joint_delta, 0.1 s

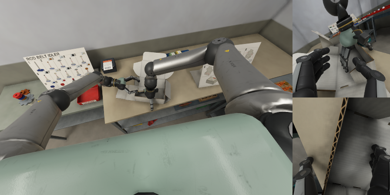R joints 81 24 -112 100 -65 -12 162, 450 -101 12, 0 1 -100, 100 3 0, 126, tips 0 -83 141, 23 82 142, 0 83 142, -23 83 141. L joints 59 20 -89 47 -44 70 77, 530 -20 105, -30 -95 -9, -81 30 -50, 59, tips 0 39 145, 23 -38 147, 0 -38 147, -23 -38 147. Torso joints 839. Base. Head -11 62. Camera 111 -12 697, 46 -9 -88, -18 -98 0

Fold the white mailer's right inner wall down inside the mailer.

R490481497440494558460500t500501501i500498501m500498502r500498502 L500496494492504505498506t500506500i500499500m500500500r500500500 T498 B500500500
